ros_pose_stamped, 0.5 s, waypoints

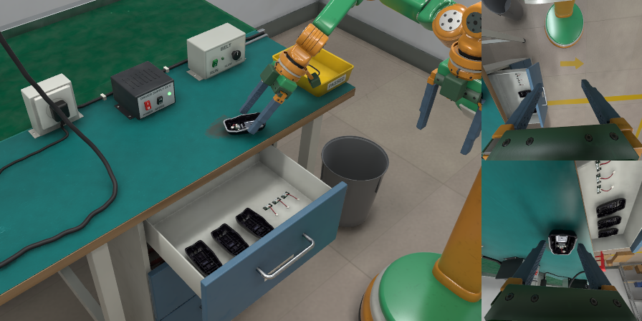R 373 -455 195, 53 -25 -81, 46 89 2, 65. L 274 -53 353, 0 0 -100, 0 100 0, 80. Camera 1041 244 961, -50 -54 -68, -75 66 2
right_pose: {position: {x: 0.3730, y: -0.4551, z: 0.1952}, orientation: {x: 0.227, y: 0.924, z: -0.063, w: 0.301}}
right_gripper: {position: 0.0648}
left_pose: {position: {x: 0.2742, y: -0.0529, z: 0.3525}, orientation: {x: 0.000, y: -1.000, z: -0.001, w: 0.001}}
left_gripper: {position: 0.0800}

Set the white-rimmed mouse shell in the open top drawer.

right_pose: {position: {x: 0.3732, y: -0.4548, z: 0.1851}, orientation: {x: 0.227, y: 0.924, z: -0.063, w: 0.301}}
right_gripper: {position: 0.0608}
left_pose: {position: {x: 0.2742, y: -0.0528, z: 0.3525}, orientation: {x: 0.000, y: -1.000, z: 0.000, w: 0.000}}
